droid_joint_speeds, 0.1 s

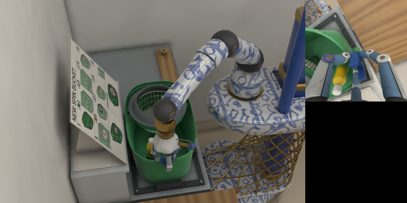R joints -45 40 -5 68 6 70 9, 470 396 212, -1 7 -100, 86 51 3, 16, tips 0 -14 144, 15 10 145, -13 9 144. Torso joints 529. Base. Camera 589 1216 1386, -7 -69 -72, -99 14 -4

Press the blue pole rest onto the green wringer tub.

[0.00, -0.05, 0.00, -0.05, -0.01, 0.09, 0.01, 0.79, 0.000, 0.000, 0.000, 0.000, 0.000, 0.000, 0.000, 0.000, 0.000, 0.000, 0.000, 0.000, 0.00]
